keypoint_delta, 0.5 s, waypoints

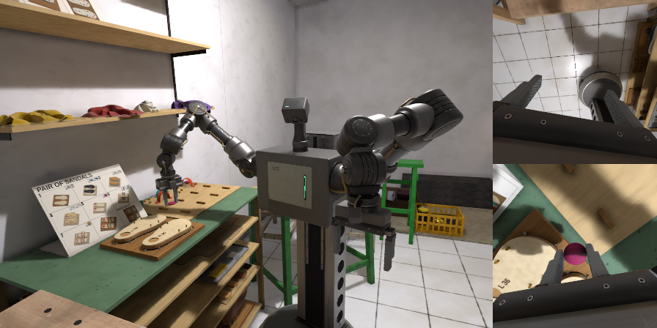R -379 472 1374, -1 100 8, 80 -4 60, 38. L 248 376 648, 0 100 0, -72 0 69, 110. Base. Camera 568, -1 22 98, 100 5 0

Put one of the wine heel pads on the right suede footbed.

R494514302516498484483502489 L500500500500500500500500500 B500500500
